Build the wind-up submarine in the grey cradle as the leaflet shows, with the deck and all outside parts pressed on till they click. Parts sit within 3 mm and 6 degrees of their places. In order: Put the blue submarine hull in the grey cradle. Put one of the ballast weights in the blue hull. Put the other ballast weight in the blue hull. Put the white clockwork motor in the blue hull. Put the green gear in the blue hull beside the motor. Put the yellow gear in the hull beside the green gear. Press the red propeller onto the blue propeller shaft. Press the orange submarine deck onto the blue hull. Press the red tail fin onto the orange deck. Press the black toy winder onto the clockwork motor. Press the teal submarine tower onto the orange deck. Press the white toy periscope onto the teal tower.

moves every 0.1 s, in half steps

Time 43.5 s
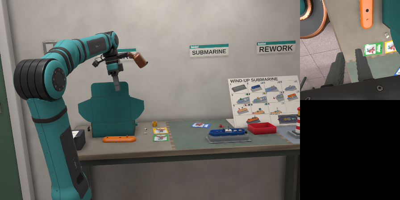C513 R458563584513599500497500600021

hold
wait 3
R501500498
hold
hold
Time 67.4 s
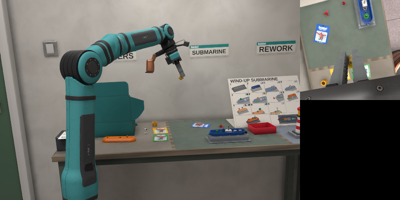C513 R539553612540592502504500400010

R641538429499504497500
R637554434498504499500
R631572438
R621590444
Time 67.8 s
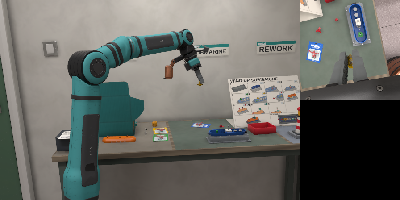C513 R562561601540592501502500400010

R607608451
R593624457
R578636466
R564646473
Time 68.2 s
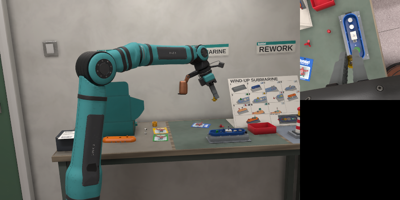C513 R580582593540592500501500400010

R547652480
R535654486
R521640492
R512618497
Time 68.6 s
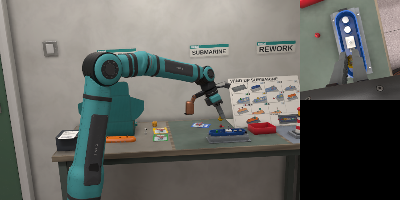C513 R586607591540591500501500400010

R505584498
R501550498
R499524497
hold
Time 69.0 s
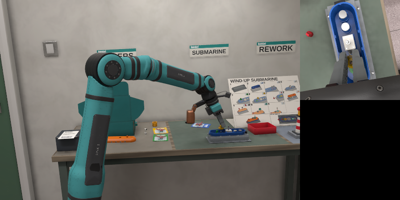C513 R586616592540591500501500400010

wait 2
R499496497
hold
R499498497503498499500
R499502497
R499508497
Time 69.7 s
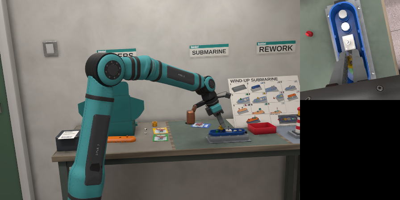C513 R586617591540591501502500400010

R499516497502500501500
R499522497502500501500
R499526497
R499522497
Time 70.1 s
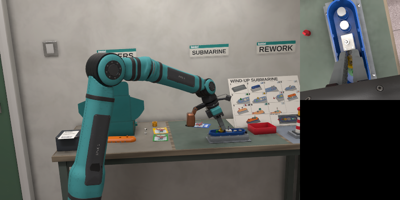C513 R586619591540592502502501400010

hold
hold
hold
hold
hold
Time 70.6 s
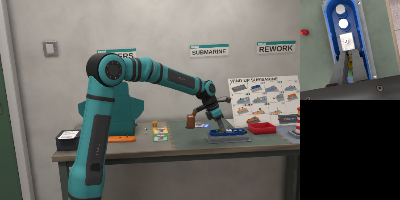C513 R586622591540592502502501400010

R499498497500500500510
R499498497500500500508
hold
hold
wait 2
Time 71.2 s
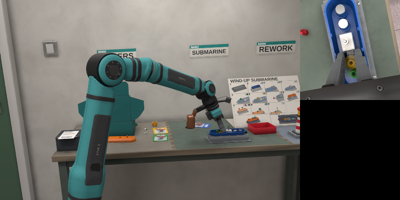C513 R586622591540592502502501400018

R487470499
R478446501501502503500
R475432510501512516500
R484438524502524534503
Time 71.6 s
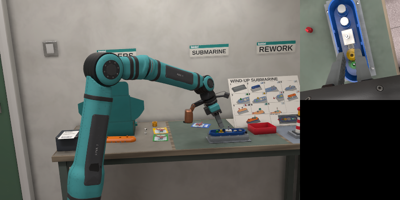C513 R584616592538592502501502400018

R510456553504538553500
R533474580507546565500
R551494599513550570500
R559508610519552573500
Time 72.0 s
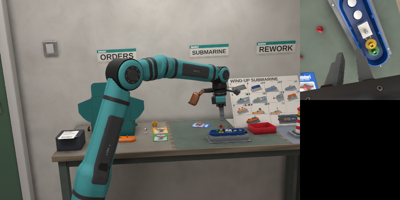C513 R588611605503600501474501404021

R554520611525550574500
R548528609532550573500
R540534603539548572500
R534538598543546569500
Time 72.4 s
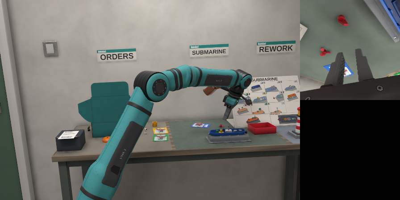C513 R596616622466592522447501415021

R526540594546544566500
R518540593549544561500
R509536579545538550500
R501528560536530537500
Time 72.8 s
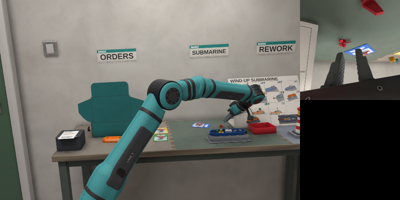C513 R599622635449571549431500428021

R496518536523520522500
R497508516513510510500
hold
hold
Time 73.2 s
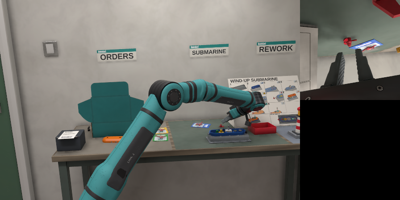C513 R598624640447560560425500434021

hold
hold
R490508506
R482518516
R476524524
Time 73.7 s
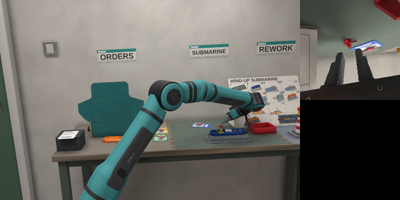C513 R598625641447560560425500434021

R476522524
R482514516
hold
hold
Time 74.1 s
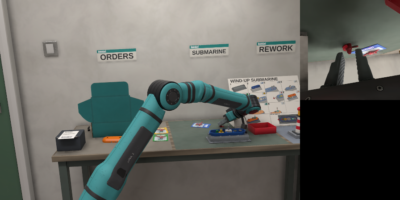C513 R595629645447560560425500434021

hold
R499496497500500500479
hold
hold
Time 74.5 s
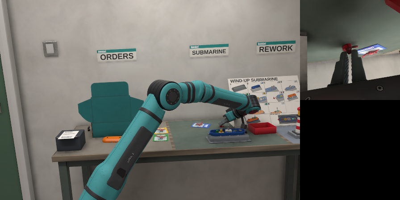C513 R594629645447560560425500434007

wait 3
R498484499
R495474496498498499500
R484464482489490490500
R470462461474478479500
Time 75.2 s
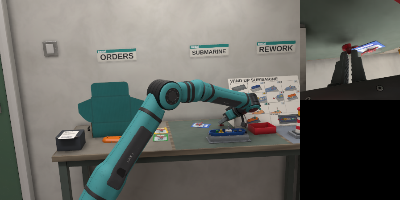C513 R594626644447562558426500433007

R444468436462464464500
R423474415451454455500
R406486398448450447500
R397490390448448440500
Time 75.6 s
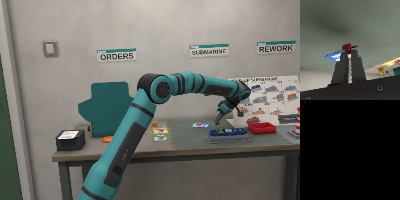C513 R585623635452580535439498421007

R394496386451448435500
R394498386455448432500
R396500387460448430500
R400498389465448428500
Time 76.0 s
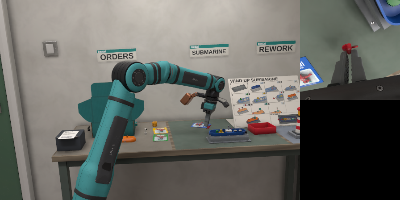C513 R567623615484599497465492407007

R407498392470450426500
R420500398473452426500
R446506408479456428500
R477510423485460433500
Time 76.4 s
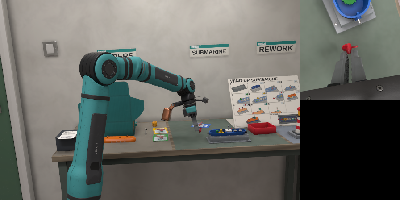C513 R553623598528594483487486402007

R512512442490462440500
R536512462493468448500
R538508480496478465500
R527504490
